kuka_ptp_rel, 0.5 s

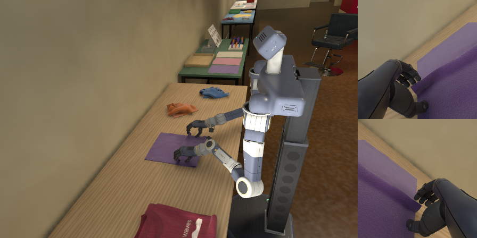R joints 84 26 -124 105 -32 -49 63, 487 -125 858, 44 0 -90, 90 1 44, 44, tips 15 17 124, 21 76 126, 4 76 125, -13 77 122, -28 78 109. L joints 82 27 -124 105 -33 -51 67, 486 127 857, 44 0 -90, -90 -1 -44, 45, tips 15 -16 124, 21 -76 125, 4 -76 125, -13 -76 122, -27 -79 109. Torso joints 621. Base. Camera 104 1086 1801, 31 -79 -54, -95 -31 -9

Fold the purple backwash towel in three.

R: PTP_REL {A1 -0.69, A2 -0.21, A3 1.25, A4 0.23, A5 0.87, A6 -0.19, A7 -1.09}
R: GRIP(43.4)
L: PTP_REL {A1 -0.56, A2 -0.14, A3 1.02, A4 0.32, A5 0.76, A6 -0.25, A7 -0.96}
L: GRIP(44.2)
L: SET_thumb({thumb_x 0.6, thumb_y -0.6, thumb_z -0.2})
